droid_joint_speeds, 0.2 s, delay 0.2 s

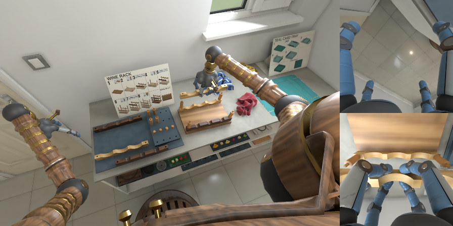R joints 65 59 -86 91 58 -93 -19, 682 -437 179, 1 0 -100, 73 68 0, 31, tips 0 -26 177, 25 -1 177, -1 25 177, -25 1 178. L joints 17 22 8 91 -3 -113 64, 638 479 125, 0 0 -100, 0 -100 0, 195, tips 0 110 179, 110 0 179, 0 -110 179, -110 0 179. Torso joints 549. Base. Head -18 56. Camera 105 -23 941, 53 -17 -83, -30 -95 0

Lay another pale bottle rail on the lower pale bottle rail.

[0.01, -0.03, -0.02, 0.00, -0.03, 0.02, 0.00, 0.92, -0.005, 0.008, -0.007, 0.000, 0.006, 0.000, 0.006, 0.000, -0.001, 0.000, 0.000, 0.000, 0.00, 0.00, 0.00, 0.00, 0.00, 0.00, 0.00, 0.00, 0.000, 0.000, 0.000, 0.000, 0.000, 0.000, 0.000, 0.000, 0.000, 0.000, 0.000, 0.000, 0.000, 0.000, 0.000, 0.00, 0.00, 0.00]
